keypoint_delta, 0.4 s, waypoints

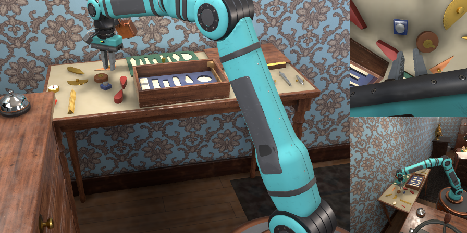R -258 619 1348, 0 100 0, -91 0 42, 19. Camera 688, -1 53 85, 100 2 0

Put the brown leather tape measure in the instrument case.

R458520523498500495504500506
